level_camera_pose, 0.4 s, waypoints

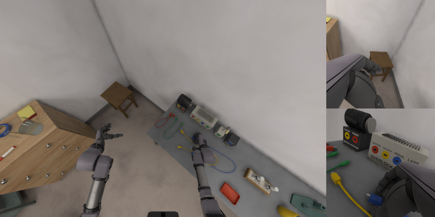R 260 920 155, -27 94 22, 43 -9 90, 28, tips 15 25 124, 22 68 125, 5 68 125, -11 40 66, -27 37 60. L -298 666 160, 54 67 52, 80 -21 -56, 96, tips 15 12 123, 26 -105 124, 5 -106 125, -16 -106 122, -40 -102 103. Base. Head 0 65. Camera 938, 0 91 42, 100 0 0
R565730289473594522543491590028t500500500i500500500m500500500r500500500l500500500 L425667290554567552580479444096t500500500i500500500m500500500r500500500l500500500 B500500500 E500500

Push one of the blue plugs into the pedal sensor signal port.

R565732289473594522543491590028t500499500i500500499
